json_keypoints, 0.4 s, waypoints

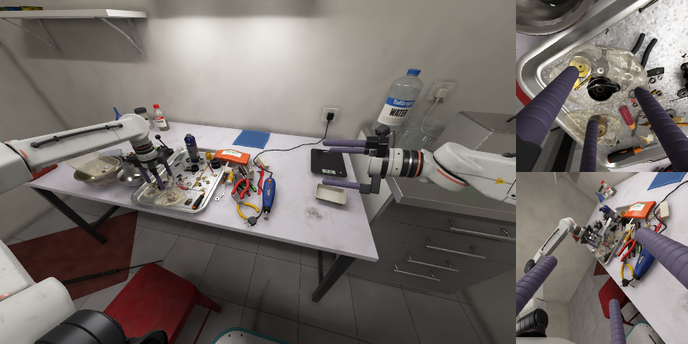R 562 -85 1027, 25 94 -25, 95 -29 -13, 116. L 565 552 800, 0 0 -100, 97 -24 0, 84. Camera 137 20 1313, 74 17 -65, 23 -97 0
{"right": {"points": [532.2, -197.7, 1056.5, 497.7, -65.8, 1035.6, 626.7, -104.9, 1017.9]}, "left": {"points": [565.2, 552.3, 920.3, 615.6, 539.5, 800.2, 514.5, 564.8, 800.3]}}

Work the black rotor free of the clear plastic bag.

{"right": {"points": [532.5, -197.8, 1056.0, 497.9, -65.9, 1035.3, 627.0, -105.0, 1017.6]}, "left": {"points": [572.1, 559.0, 925.0, 603.5, 553.8, 804.9, 540.0, 563.5, 805.1]}}
